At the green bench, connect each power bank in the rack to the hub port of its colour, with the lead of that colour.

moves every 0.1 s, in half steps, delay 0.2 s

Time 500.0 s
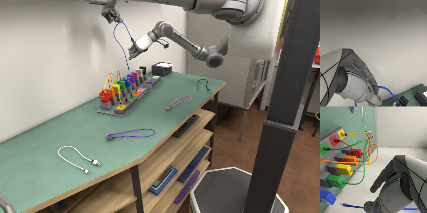C528 R459578548432564536453500412010t515531635i517569636m507547580r489543571e579584554 L445532555539582543574500433000t519453622i520443623m507452568r489453560e459492427

R504498501 Lt504469481
Lt504469481
Lt504469481
Lt504469481
Lt504469481
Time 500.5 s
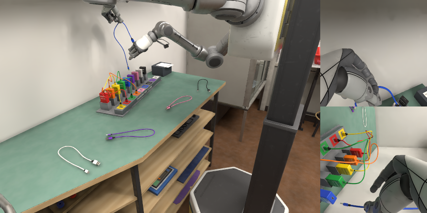C528 R459578548433564537452500412010t515531635i517569636m507547580r489543571e579584554 L445532555539582543574500433000t519453622i520443623m507452568r489453560e459492427

Lt504469481
Lt504469481
R502500502 Lt504469481
R501506504500494500500 Lt504469481
R499518508502488498500e504482540 Lt504469481
R499532518505480495500e506470564 Lt504469481
R498542525505474493500e502466562 Lt504469481
R492546528505476493500 Lt504469481
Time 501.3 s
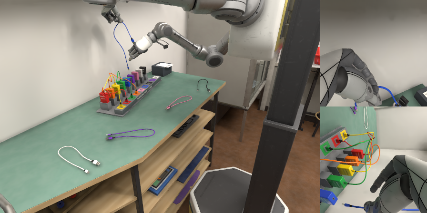C528 R458580549432565534456501410010t515532635i517569636m507547580r489543571e580583557 L445532555539582543574500433000t519453622i520443623m507452568r489453560e459492427

R487538522503480495500 Lt504469481
R482530515501486496500 Lt504469481
R480520511 Lt504469481
R483512507 Lt504469481
R490506504 Lt504469481
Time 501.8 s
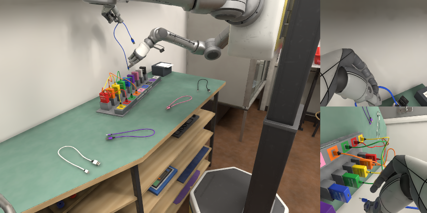C528 R455591555430567523475507404010t515532635i517569636m507547580r489543571e578575568 L445532555539582543574500433000t519453622i520443623m507452568r489453560e459492427

R496500503 Lt504469481
R502498500 Lt504469481
Lt504469481
Lt504469481
R500498500 Lt504469481
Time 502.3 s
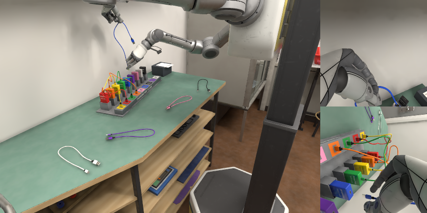C528 R451593556430567523475507403010t515532635i517569636m507547580r489543571e576574568 L445532555539582543574500433000t519453622i520443623m507452568r489453560e459492427

R494500501501500494500 Lt504469481
R492502501500498490500 Lt504469481
R496500501 Lt504469481
R500498500500500498500 Lt504469481
Rt500502500i500498500 Lt504469481
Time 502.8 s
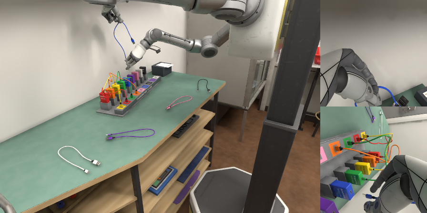C528 R450594556432570523476508403010t515532635i517569636m507547580r489543571e573572568 L445532555539582543574500433000t519453622i520443623m507452568r489453560e459492427

Rt501505500i500495500 Lt504469481
Rt501506500i500494500 Lt504469481
Rt501506500i501494500 Lt504469481
Rt501505500i501494500 Lt504469481
Rt501505500i501494500 Lt504469481
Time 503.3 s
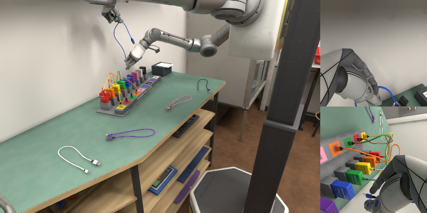C528 R450594556433571523476508403004t516536635i517565636m507547580r489543571e573571568 L445532555539582543574500433000t519453622i520443623m507452568r489453560e459492427

Rt501505500i501494500 Lt504469481
Rt500502499i500496499 Lt504469481
Rt502516494i503483493m500500499r500501499 Lt504469481
Rt504530486i506470484m500500496r500500497 Lt504469481
Rt505539479i508463477 Lt504469481
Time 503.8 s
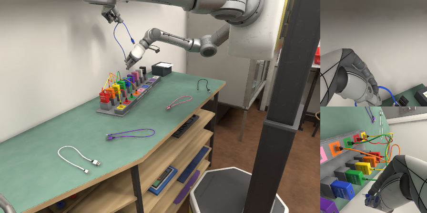C528 R450594556433571523476508403000t517541635i518560637m507547580r489543571e573571568 L445532555539582543574500433000t519453622i520443623m507452568r489453560e459492427

R502500500500502498500t505538479i507464478m500500497r500500497 L500502500t504469481
R500502498497502496500t505538480m500500497r500500497 L492508499t504469481
R495508497495504493500t505537480m500500497r500500497 L488514500t504469481
R491514497492508489500t505537480m500500497r500501497e479476506 L489516498t504469481
R488518498490510486500t505537480m500500497r500501497e475470506 L491520497t504469481
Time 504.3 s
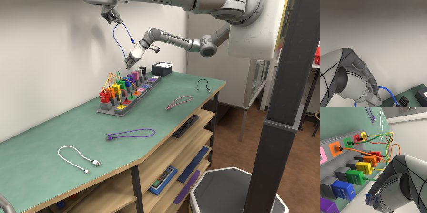C528 R450594556434571523475508403000t517542634i518557635m507547576r489543567e572571568 L444532555539582543574500433000t519453622i520443623m507452568r489453560e459492427

R486520498487512484500t505537480m500500497r500501497e467470499 L489522498t504469481
R487522496487512484500t505537480m500500497r500501497e467468499 L489522498t504469481
R488518498490512486500t505537480m500501497e469468497 L491520497t504469481
R492512499492508489500t505537480r500501499 L495516497t504469481
R496508499495506493500t505537480r500502499 L498508498t504469481
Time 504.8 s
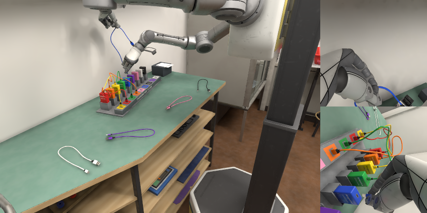C528 R446601555447582521467502406000t517542634i518557635m507547570r489545562e566564568 L440539554539582542574500433000t519453622i520443623m507452568r489453560e458495428

R500502500497504496500t505537480 L502502498t504469481
Rt505537480 L504500499t504469481
Rt505537480 Lt504469481
Rt505537480 Lt504469481
Rt505537480 Lt504469481
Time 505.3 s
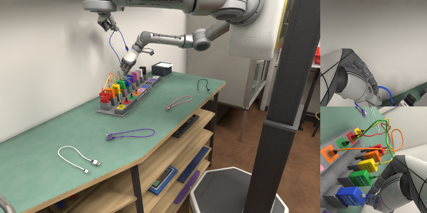C528 R444604555454586520462500408000t517542634i518557635m507548568r489547560e562561567 L438542554539582543574500433000t519453622i520443623m507452568r489453560e458497427

Rt505537480 Lt504469481
R504500499496498501500t505537480 Lt504469481
R503506504484496501500t505537480 L504504501t504469481
R501512506474496502500t505537480 L502508502t504469481
R499508504480498503500t505537480 L500508502t504469481
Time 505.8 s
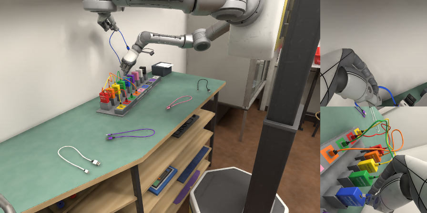C528 R444604555453586519462500407000t517542634i518557635m507548568r489547560e562561567 L438542554539582543574500433000t519453622i520443623m507452568r489453560e458497428

R498502502t505537480 L500504502t504469481
R498500502t505537480 L502500500t504469481
R498500502t505537480 L502498500t504469481
R498500502t505537480 L500498500t504469481
R498498500502498502500t505538480i508463478 L498498502t504469481
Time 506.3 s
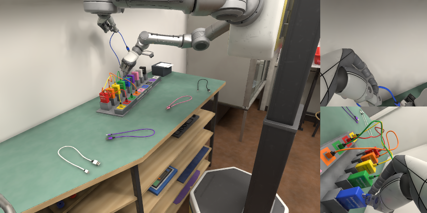C528 R443606555452587506464487408000t517542634i518557635m507548568r489547560e560560566 L438543554539582542574500433000t519453622i520443623m507452568r489453560e458498428

R502498500503498508500t505538480 Lt504469481
R506500499507498517500t505538480 Lt504469481
R510502498510498527500t505537480 L506498499t504469481
R514504498511498533500t505537480 L508498499t504469481
R513508496511500533500t505537480 L510500498t504469481
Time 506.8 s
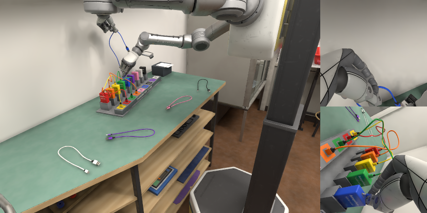C528 R442606556447584508466488407000t517542634i518557636m507548568r489547560e562562566 L437544554539582543574500433000t519453622i520443623m507452568r489453560e458498429

R512508496510498527500t505537480 L508502499t504469481
R510510498507492517500t505537480 L504504499t504469481
R506510501501488508500t505537480 L504504499t504469481
R504512501500496502500t505537480 L504504499t504469481
R504514499500506500500t505537480i508462477 Lt504469481
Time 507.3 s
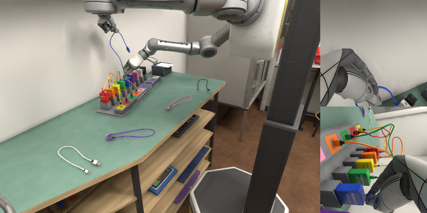C528 R444606555427567513472489405000t517543634i518557636m507548568r489547560e572572566 L438544554539582543574500433000t519453622i520443623m507452568r489453560e458499428

R504512497500506500500t505537480 L502500500t504469481
Rt505537480 Lt504469481
Rt505537480 Lt504469481
Rt505537480 Lt504469481
Rt505537480 Lt504469481
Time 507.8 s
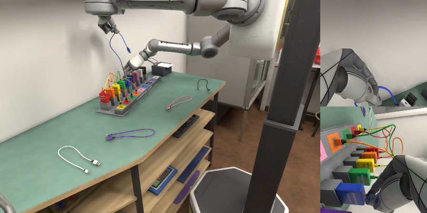C528 R444607555426566514472488405000t517543634i518558636m507548568r489547560e573573566 L438545554539582543574500433000t519453622i520443623m507452568r489453560e458499428

Rt505537480 Lt504469481
R504508499t505537480 Lt504469481
R506504499500498498500t505537480 Lt504469481
R506504499497496496500t505537480 Lt504469481
R504508499t505537480 Lt504469481
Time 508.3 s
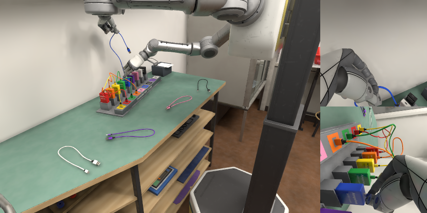C528 R444607555426566514472488405000t517543634i518558636m507548568r489547560e573573566 L438545554539582543574500433000t519453622i520443623m507452568r489453560e458499428

R504512499498498498500t505537480 Lt504469481
R504514499498498498500t505537480 Lt504469481
R504518501496498499500t505537480 Lt504469481
R504520501t504537480 Lt504469481
R504520499497498496500t505537480 Lt504469481
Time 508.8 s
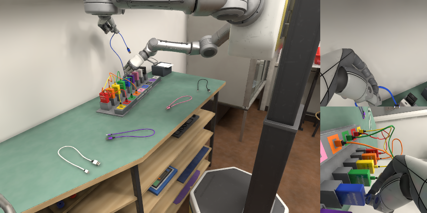C528 R444607555426567511474487404000t517543634i518558636m507548568r489547560e572572567 L438545554539582543574500433000t519453622i520443623m507452568r489453560e458499428

Rt505537480 Lt504469481
Rt505537480 Lt504469481
Rt505537480 Lt504469481
Rt505537480 Lt504469481
Rt505537480 Lt504469481
Rt505537480 Lt504469481
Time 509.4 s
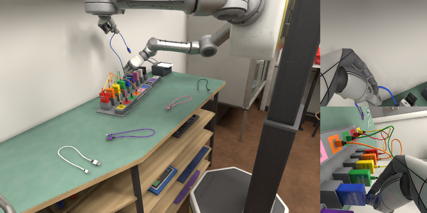C528 R444607555426567509475486404000t517543634i518558636m507548568r489547560e572571567 L438545554539582543574500433000t519453622i520443623m507452568r489453560e458499428

Rt505537480 L500500502t504469481
Rt505537480 Lt504469481
Rt505537480 Lt504469481
Rt505537480 L500500500t504469481
Rt505537480 Lt504469481
Rt505537480 Lt504469481
R504520499t505537480 Lt504469481
R506522499t505537480 Lt504469481
R506524499497500496500t505537480 Lt504469481
R506526499t505537480 Lt504469481
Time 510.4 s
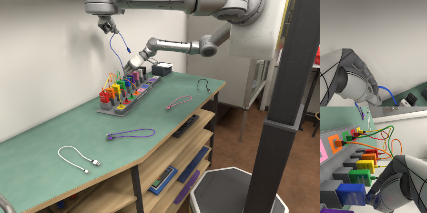C528 R444607555426567509475486404000t517543634i518558636m507548568r489547560e572571567 L438545554539582543574500433000t519453622i520443623m507452568r489453560e458499428

Rt505537480 Lt504469481
Rt505537480 Lt504469481
Rt505537480 Lt504469481
Rt505537480 Lt504469481
R504522497t505537480 Lt504469481
R506514497502500498500t505537480 Lt504469481
R505506495506502499500t503527488i505472486 Lt504469481
R503502495t501508497i502491497 Lt504469481
